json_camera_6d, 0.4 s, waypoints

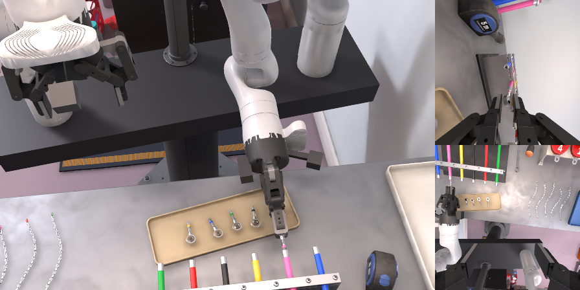R -171 -56 594, 1 57 82, -97 19 -12, 85. L 103 127 777, 12 89 -45, -13 -43 -89, 18. Camera 1609, -1 -57 -82
{"right": {"position": [-0.171, -0.056, 0.594], "rotation": [0.229, 0.797, -0.558, -0.973, 0.193, -0.125], "gripper": 0.085}, "left": {"position": [0.103, 0.127, 0.777], "rotation": [0.984, -0.164, -0.064, -0.130, -0.434, -0.891], "gripper": 0.018}}

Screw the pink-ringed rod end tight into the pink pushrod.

{"right": {"position": [-0.171, -0.056, 0.594], "rotation": [0.229, 0.798, -0.557, -0.973, 0.192, -0.125], "gripper": 0.085}, "left": {"position": [0.103, 0.129, 0.778], "rotation": [0.889, -0.291, -0.354, -0.445, -0.364, -0.818], "gripper": 0.006}}
